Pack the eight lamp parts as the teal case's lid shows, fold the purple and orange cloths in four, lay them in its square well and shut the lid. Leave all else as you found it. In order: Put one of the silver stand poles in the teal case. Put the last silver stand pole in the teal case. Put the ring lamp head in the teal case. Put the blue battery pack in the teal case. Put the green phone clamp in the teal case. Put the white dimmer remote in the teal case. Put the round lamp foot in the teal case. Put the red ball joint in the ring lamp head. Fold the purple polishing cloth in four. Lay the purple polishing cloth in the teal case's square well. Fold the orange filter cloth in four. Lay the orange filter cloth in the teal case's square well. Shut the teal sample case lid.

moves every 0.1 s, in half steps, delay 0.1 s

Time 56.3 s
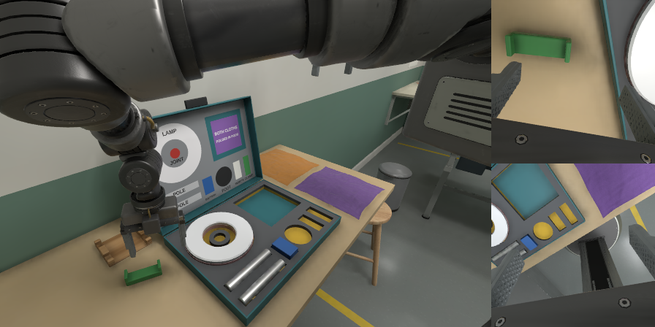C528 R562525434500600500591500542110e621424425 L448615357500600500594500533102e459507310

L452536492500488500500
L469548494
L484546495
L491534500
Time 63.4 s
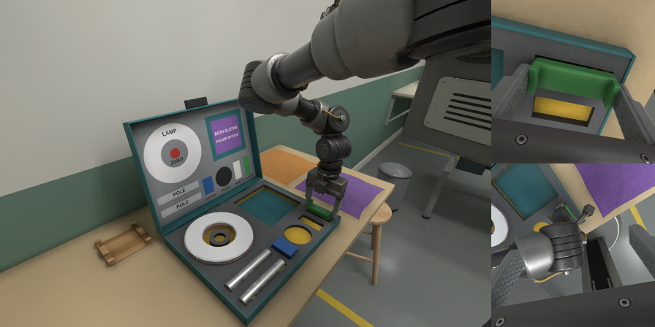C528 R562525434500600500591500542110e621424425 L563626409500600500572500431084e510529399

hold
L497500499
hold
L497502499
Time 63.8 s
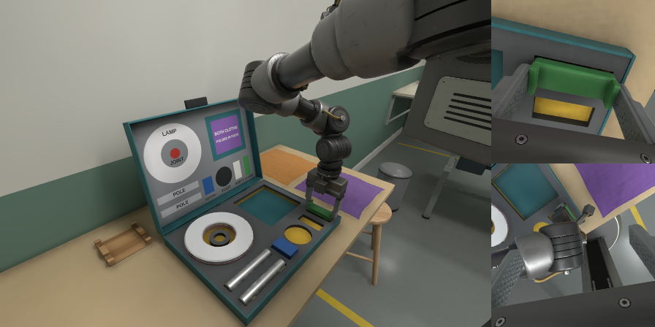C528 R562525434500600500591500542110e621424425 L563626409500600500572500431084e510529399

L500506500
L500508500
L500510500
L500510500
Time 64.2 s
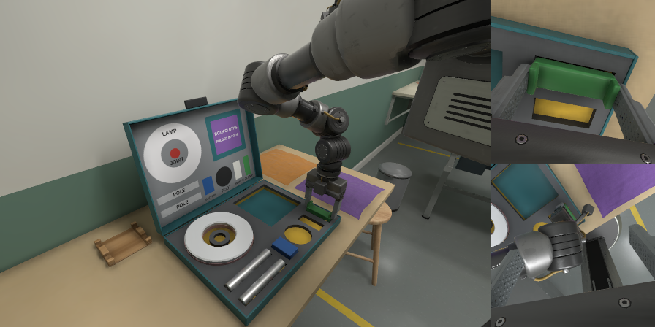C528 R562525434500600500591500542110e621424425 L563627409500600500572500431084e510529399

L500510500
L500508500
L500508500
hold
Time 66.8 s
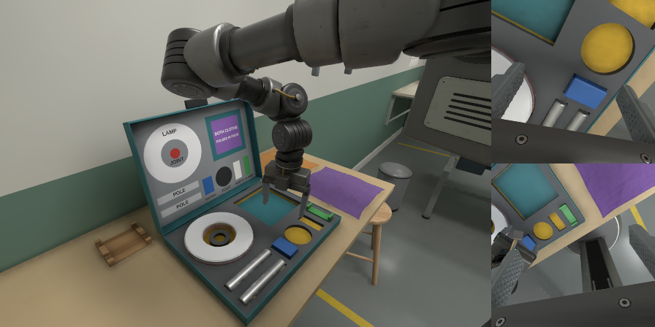C528 R562525434500600500591500542110e621424425 L526608387500600500589501454097e473513371

L403484432500478500500
L407482430500480500500
L408482427500480500500
L410482424500482500500
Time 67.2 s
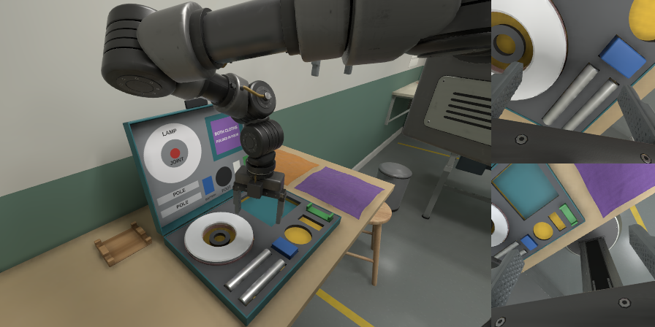C528 R562525434500600500591500542110e621424425 L507605375500600501594500466100e461507346

L413482420498482501500
L416482418498482501500
L418482417500482500500
L418484417500482500500
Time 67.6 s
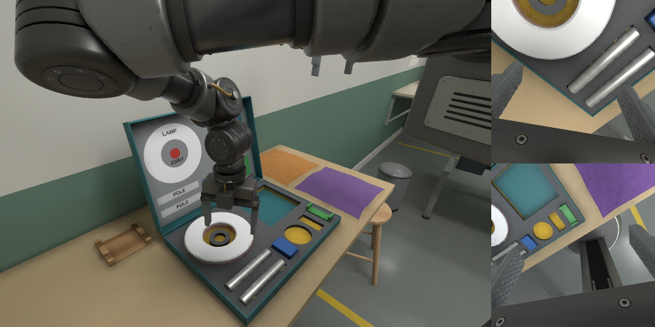C528 R562525434500600500591500542110e621424425 L491602360500600500597500478100e458501319

L419484414500482500500
L421482414500482500500
L419482414500482500500
L420482416500482500500
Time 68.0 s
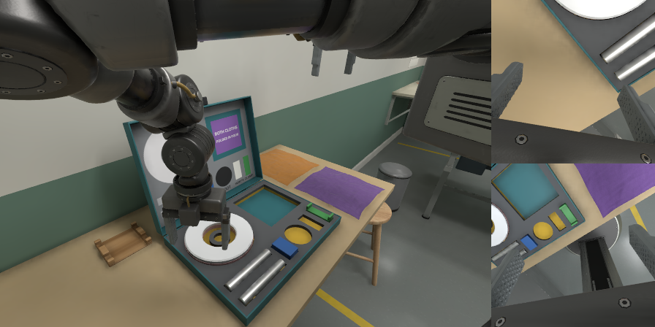C528 R562525434500600500591500542110e621424425 L475599344500600500599500489100e462496294

L423484417498484501500e541488416
L437486432498486501500
L455490452500490500500
L475494475
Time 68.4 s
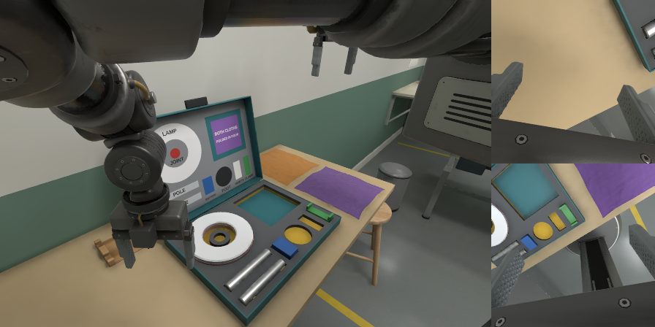C528 R562525434500600500591500542110e621424425 L461595328500600500600500500100e468493278

L490498490
hold
hold
hold
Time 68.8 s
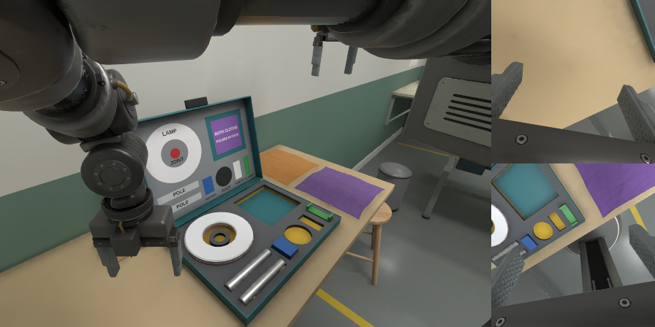C528 R562525434500600500591500542110e621424424 L457595325501600500600499502100e470493275

hold
B501500500
B508500502
B522500504
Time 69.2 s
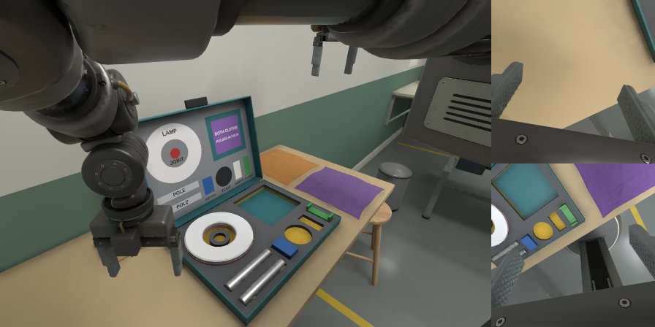C528 R562525434500600500591500542110e621424425 L458595325500600500600500502100e470493275

B538500508
B551500510
B557501512
B558501512
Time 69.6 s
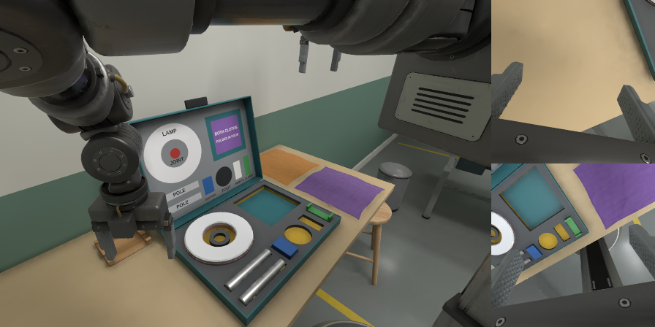C528 R553525447500600500590500544110e613424437 L451595336500600501600500504100e465493285

B553501510
B543500507
B529500505
B513500503
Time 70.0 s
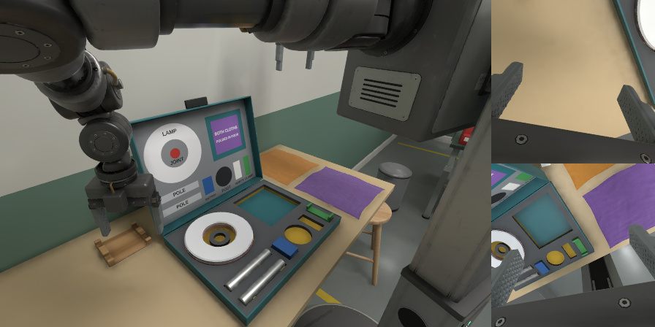C528 R539526466501600500588500547110e599424459 L441595352501600500600499507100e456493302

hold
L504496494501500502500
hold
hold
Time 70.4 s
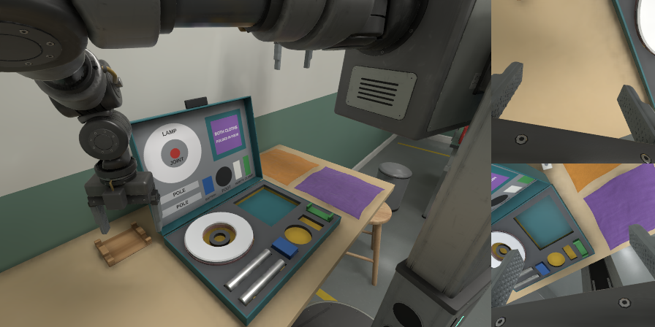C528 R539525465500600500588500547110e599424459 L441595351500600500600500508100e456493302

hold
hold
hold
hold
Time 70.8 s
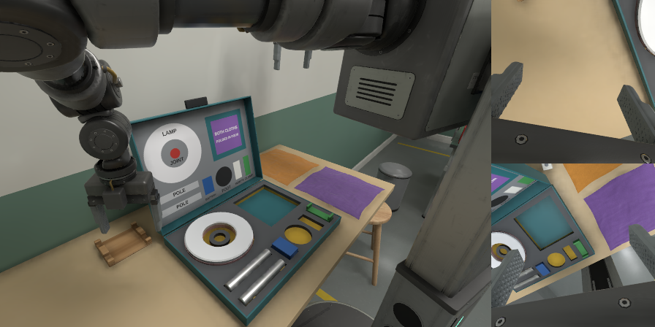C528 R539525466500600500588500547110e599424459 L441595352500600500600500508100e456493302

hold
hold
hold
R501510506498506501500
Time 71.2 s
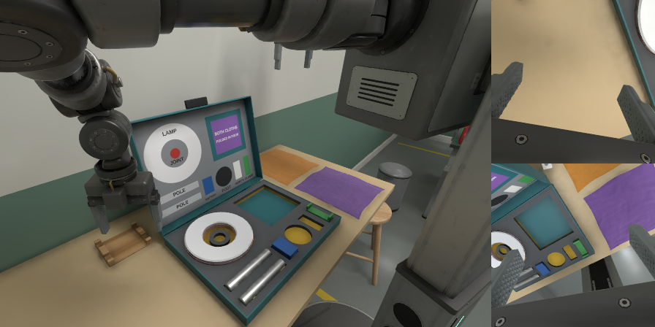C528 R539525465500600500588500547110e599424459 L441595351500600500600500508100e456493302

R504522509495512503500
R508542516490524507500
R511554523487532511497
R512564530486536511500
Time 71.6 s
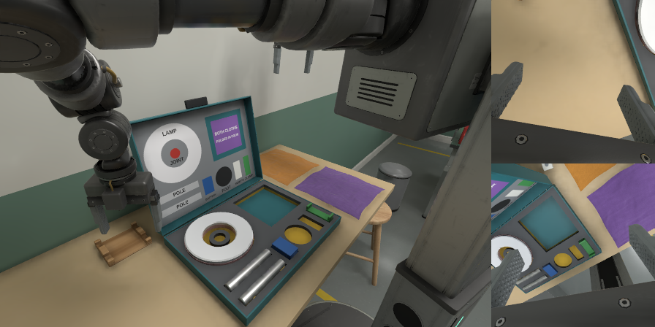C528 R540530467497600496592504538110e599427464 L441595351500600500600500508100e456493302

R510566531486538511496
R510568531485538510500
R511566528485538510500
R511564528486538511500e537572577
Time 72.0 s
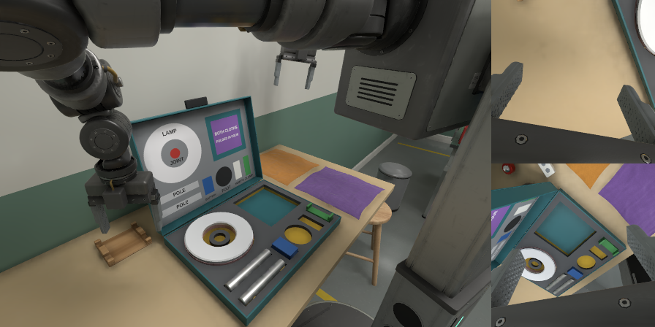C528 R542543473489599488598513513106e604436478 L441595351500600500600500508100e456493302

R509564527486538511500e546582582
R510566531484538512500e548586577
R510566531484538512497e544580563
R510564531486538511500e550582558
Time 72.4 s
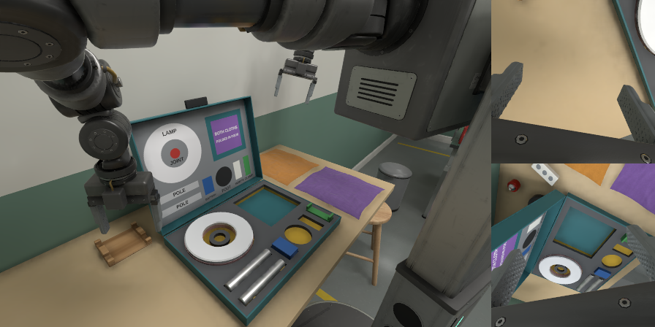C528 R543555478478596482597520487106e611451492 L441595351500600500600500508100e456493302

R507562528487538511500e547588553
R504562527486538511500
R501562526486538511500
R500560522486538511500
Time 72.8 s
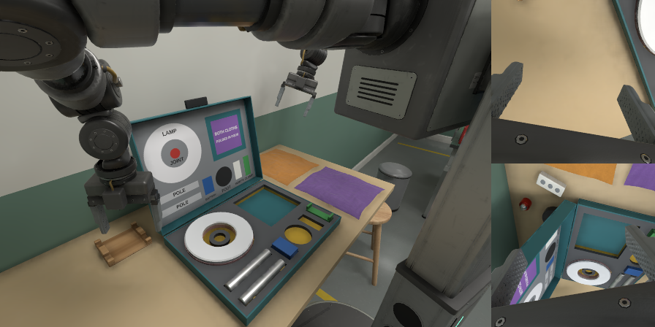C528 R544567484466592480589524461103e620467502 L441595351500600500600500508100e456493302

R497560521485538510496
R492564520483536510500
R485572519482534509496
R476586518478532506500
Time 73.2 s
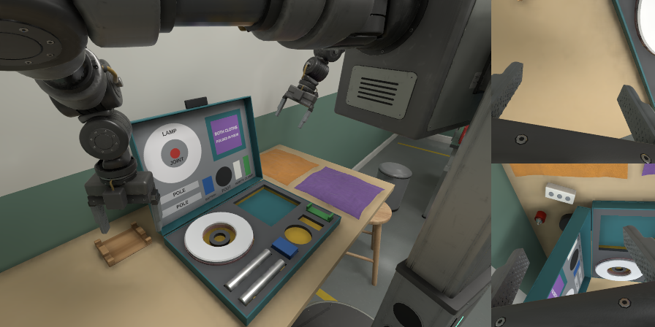C528 R543579488455587480575524438095e626481507 L441595351500600500600500508100e456493302

R465598515473530504497
R451604508470528503500
R441600502470528503496
R436598495470528503500
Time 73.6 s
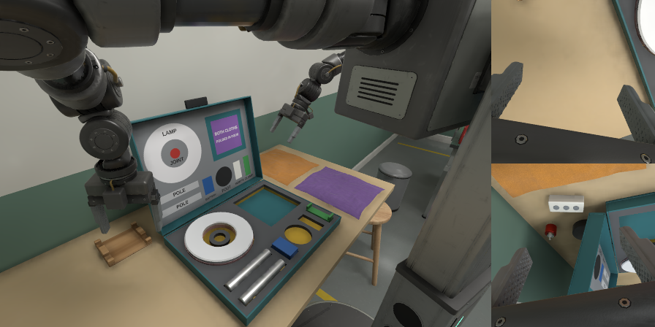C528 R536598490449582475561513422088e624501507 L441595351500600500600500508100e456493302

R436594491473526504500
R443582487479520503500
R452566488
R459554484496504502500
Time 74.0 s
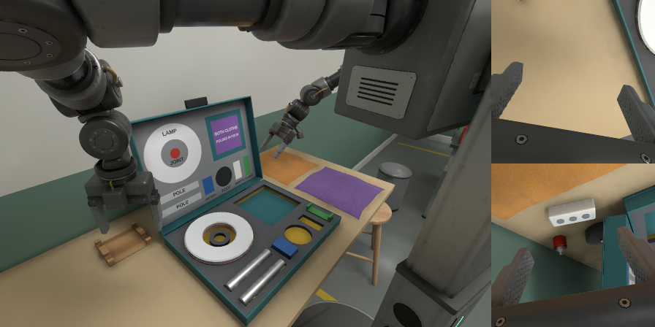C528 R525615489444577470548500412088e615521499 L441595351500600500600500508100e456493302

R465548482
R472538483
R479526488
R488514494
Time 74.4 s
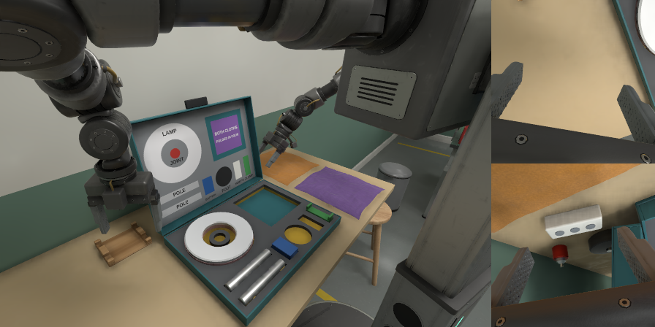C528 R519623486443576469547500412088e607529491 L441595351500600500600500508100e456493302

hold
hold
hold
R497504499
R491510495
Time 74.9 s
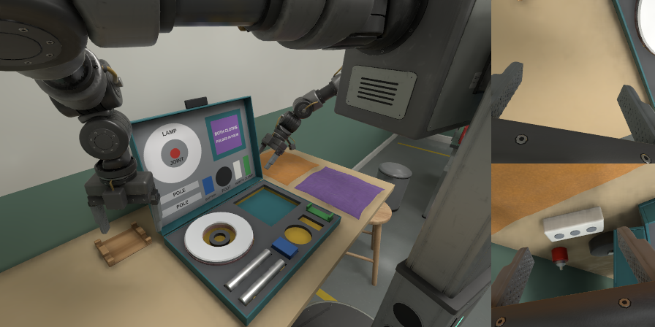C528 R518624485443576470547500412088e605531489 L441595351500600500600500508100e456493302

R485520492
R481526489
R478530486
R479530488
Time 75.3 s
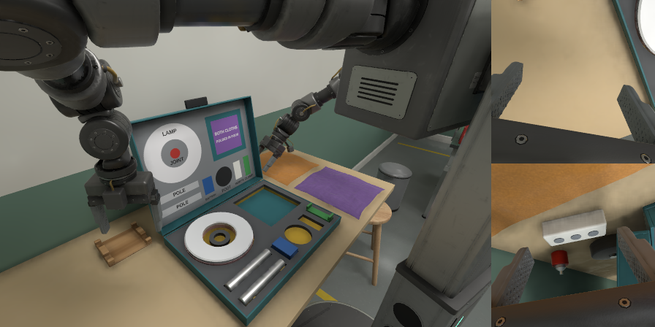C528 R515628484443576469547500412088e602534486 L441595351500600500600500508100e456493302

R483526488
R488518493
hold
R497502499
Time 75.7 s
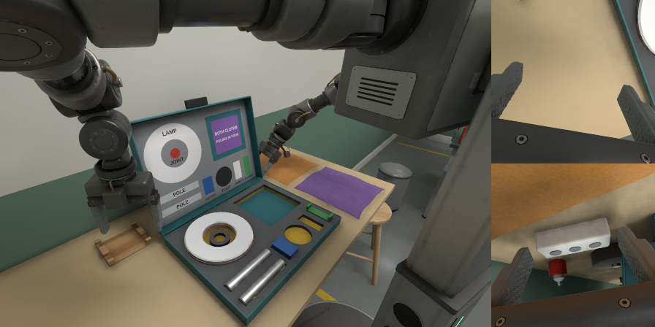C528 R512632482443576469547500412088e597538478 L441595351500600500600500508100e456493302

R500500500
hold
hold
R500500500500500500494
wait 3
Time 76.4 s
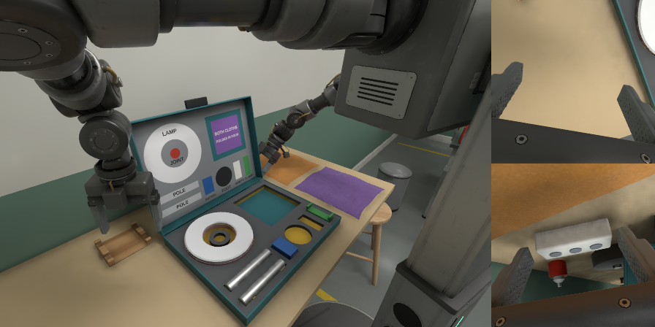C528 R511633482443577470547500412082e596539477 L441595351500600500600500508100e456493302

R500500500500500500494
hold
R500500500500500500494
hold
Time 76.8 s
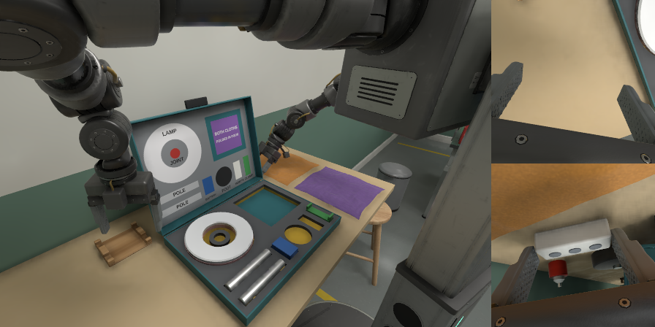C528 R511633482443577470547500412076e596539477 L441595351500600500600500508100e456493302

R502500499500500500494
hold
hold
hold
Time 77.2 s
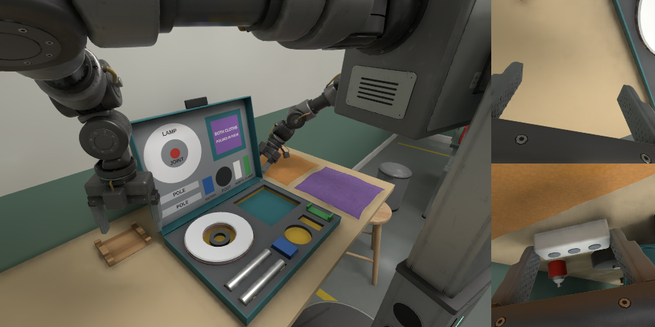C528 R511633482443577470547500412073e596539478 L441595351500600500600500508100e456493302

R504490505
R510478506
R519462511
R528452508
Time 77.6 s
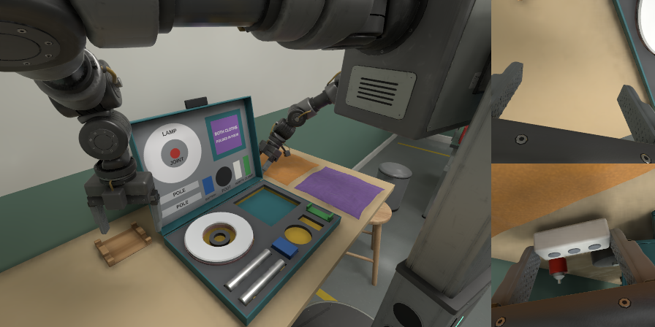C528 R512630482443577470547500412073e598537480 L441595351500600500600500508100e456493302

R544446494500498500500
R556446473500494500500
R570454447500490500500
R578464427500488500500
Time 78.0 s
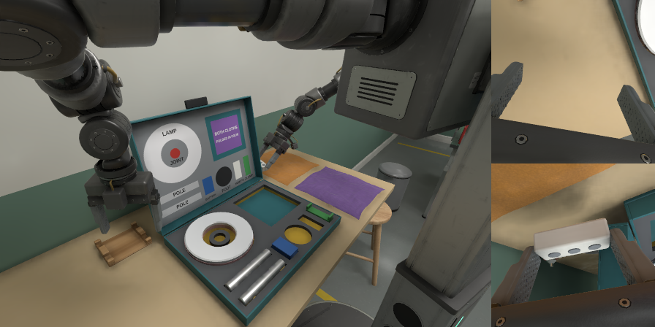C528 R521621480444577470548501413073e608529492 L441595351500600500600500508100e456493302

R581474414497486499500e560472538
R578476409497486499500
R571480404497486499500
R566484397500486500500
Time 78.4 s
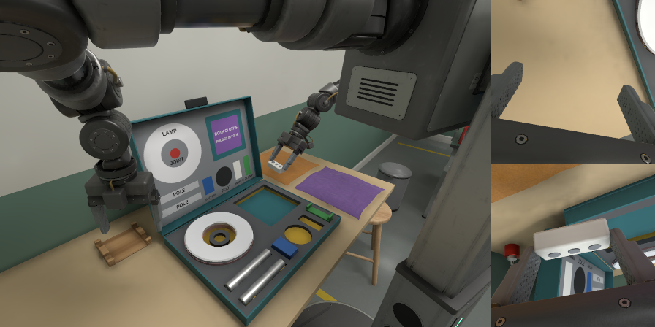C528 R536615465447577465555500417073e620523500 L441595351500600500600500508100e456493302

R554488392500486500500
R546492387500488500500
R535498383497488499500
R527502381497488499500e473524482
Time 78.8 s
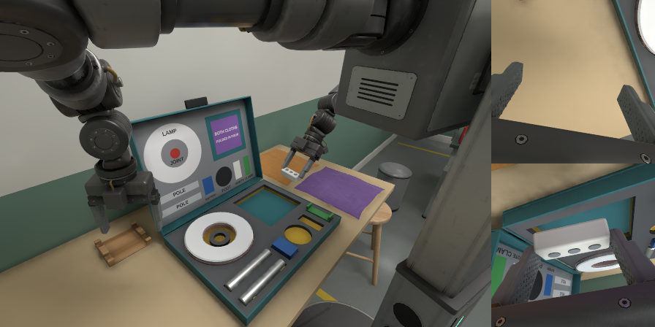C528 R546613444449577461562501421073e624524501 L441595351500600500600500508100e456493302

R522502380500488500500
R521502381500490500500
R521502381500490500500
R521504381500490500500
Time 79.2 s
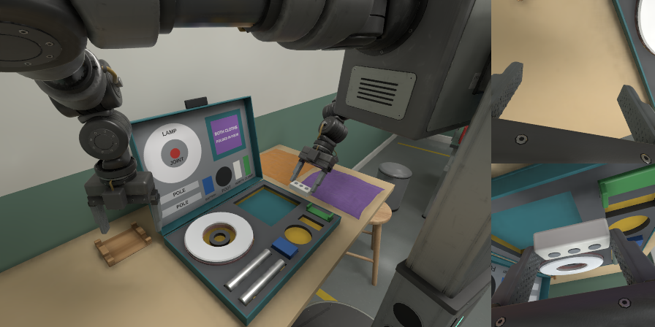C528 R550614419453577456568500427073e617532495 L441595351500600500600500508100e456493302

R520510393500490500500
R516516408500490500500
R511524439e477534467
R505530464e492530475
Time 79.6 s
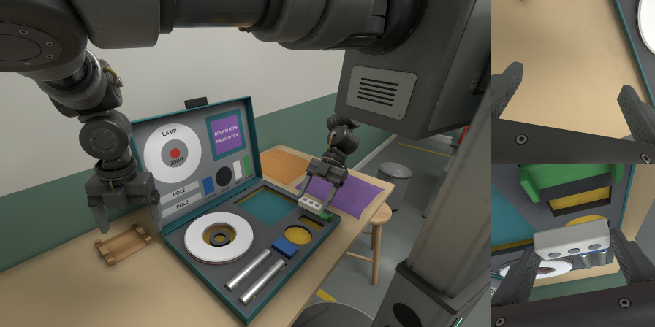C528 R553616402456577454572500431073e612538489 L441595351500600500600500508100e456493302

R503536488e514536482
R503538496e530544483
R501532502e527536487
R501522502
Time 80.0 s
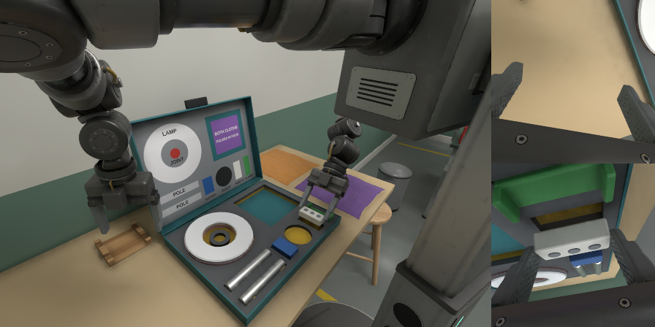C528 R554623399456577454572500431073e613545485 L441595351500600500600500508100e456493302

R501512502
hold
hold
hold
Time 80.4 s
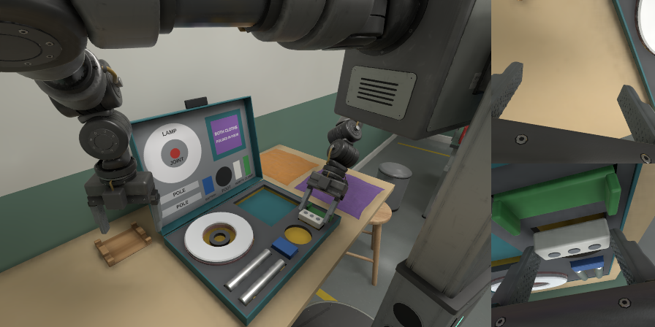C528 R554625400456577454572500431073e615548483 L441595351500600500600500508100e456493302

R501500502
R501502502
R501504502500502500500
R502506499
R502508499
R500510500
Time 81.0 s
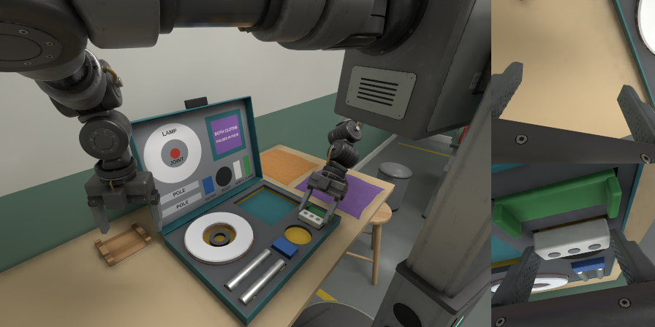C528 R554625400455577454572500430073e615548483 L441595351500600500600500508100e456493302

R500510500
R500510500
R500508500
R500506500
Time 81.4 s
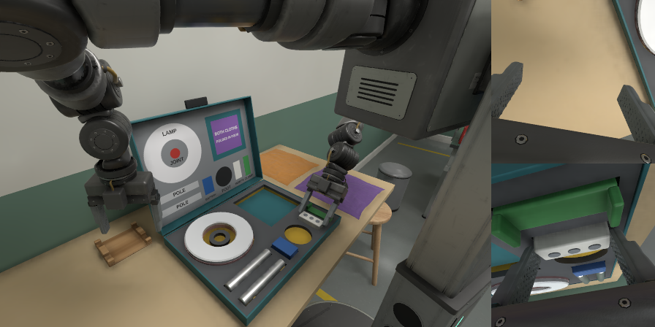C528 R554627400455577454572500430073e616549482 L441595351500600500600500508100e456493302

hold
hold
hold
R500500500500500500511
hold
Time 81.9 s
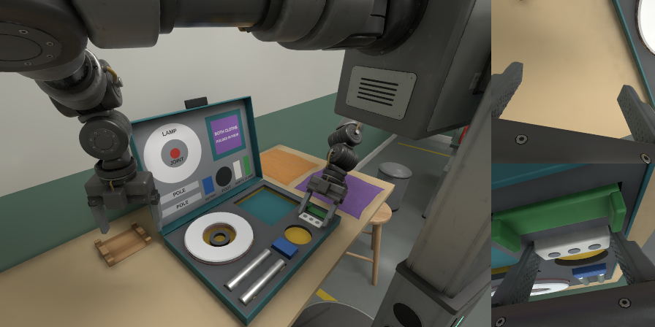C528 R554628400455577454572500430073e616550482 L441595351500600500600500508100e456493302

hold
hold
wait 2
R504494505
R509486509
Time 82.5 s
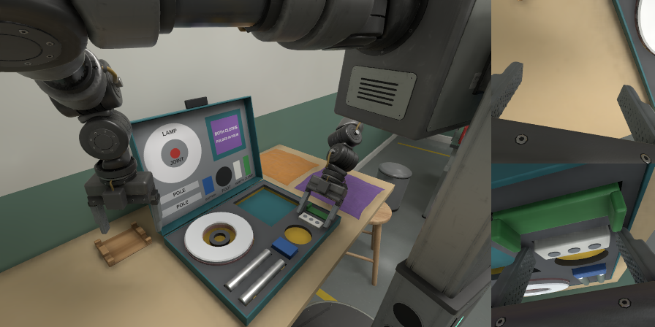C528 R554628400455577454572500430084e616550482 L441595351500600500600500508100e456493302

R518472518
R524458526
R527450538497502499500
R524448542495504498500
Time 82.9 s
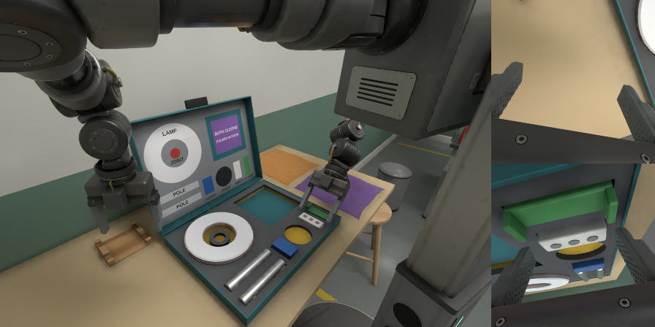C528 R556624403455577454572500430084e618547486 L441595351500600500600500508100e456493302

R519454544486514494500
R510460544480524490500
R502466546473532486500
R498470547472532487500
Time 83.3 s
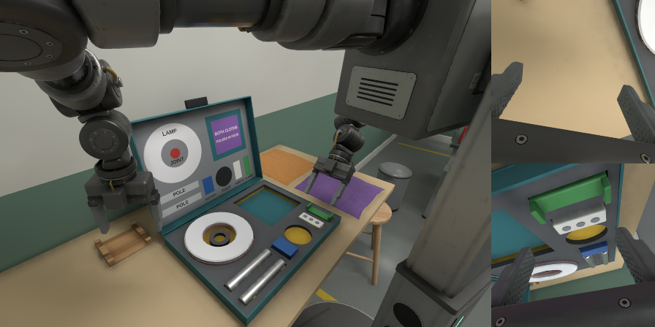C528 R560614412454574452564490423084e628539495 L441595351500600500600500508100e456493302

R496470551472532487500e545476525
R497472550472532487500e544476521
R496470551472534487500
R497472550472534487500
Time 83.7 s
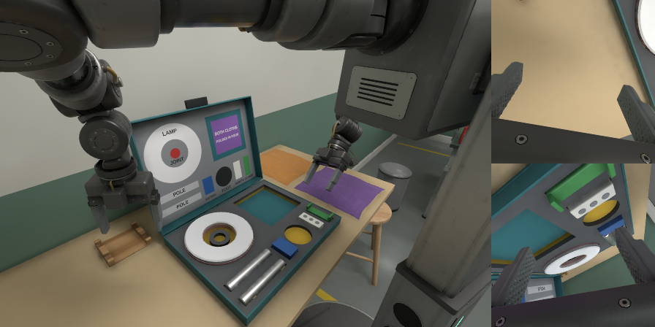C528 R560608421450570449544470416084e636535499 L441595351500600500600500508100e456493302

R496470551472532487500
R496470551472532487500
R496470551473532486500
R494472552473534486500
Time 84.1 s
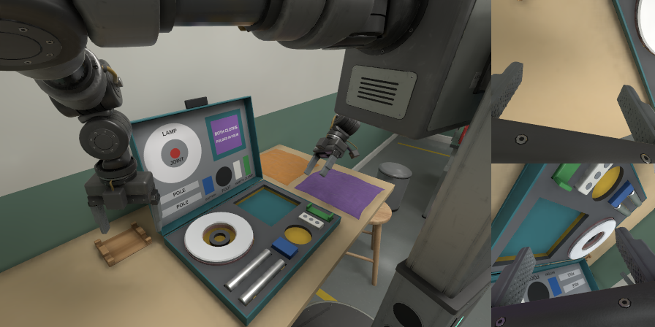C528 R559603431444565448522451416084e645531501 L441595351500600500600500508100e456493302

R494472552474532488500
R491472551472532487500
R490470549472532487500
R488470548472532487500
